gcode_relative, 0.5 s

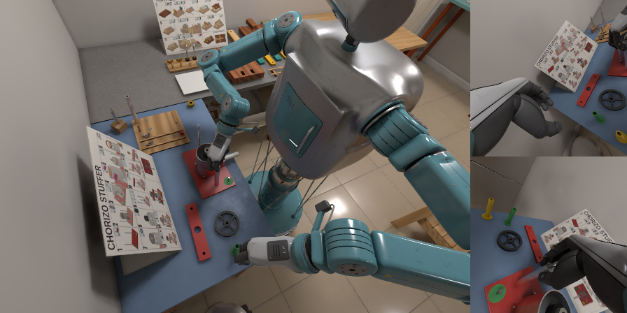R 406 -2 165, 1 2 -100, 84 55 2, 9, tips 15 34 124, 24 58 125, 6 58 125. L 449 329 301, 0 0 -100, -90 43 0, 35, tips 15 -22 124, 21 -72 125, 4 -72 125. Base. Camera 583 363 840, -31 -47 -83, -90 42 10

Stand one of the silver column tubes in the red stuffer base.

T1 G91 G1 X0.0 Y0.0 Z0.0 A0.0 B0.0 C0.0 S29.5
T1 M100 (thumb) 1.3 -11.3 0.3
T1 M100 (index) 0.4 13.3 0.3
T1 M100 (middle) 0.0 13.4 0.3
T2 G91 G1 X0.0 Y0.0 Z0.0 A0.0 B0.0 C0.0 S35.0
